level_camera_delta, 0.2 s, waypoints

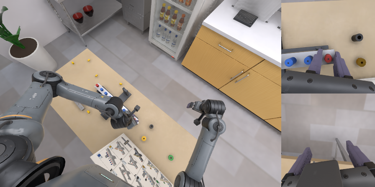R 351 722 173, 9 98 19, 90 0 -44, 94. L -39 759 119, 29 94 19, 55 0 -84, 31. Base. Head 26 69. Camera 1687, 0 93 36, 100 0 0

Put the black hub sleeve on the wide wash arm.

R500500500 L500494499 B500500500
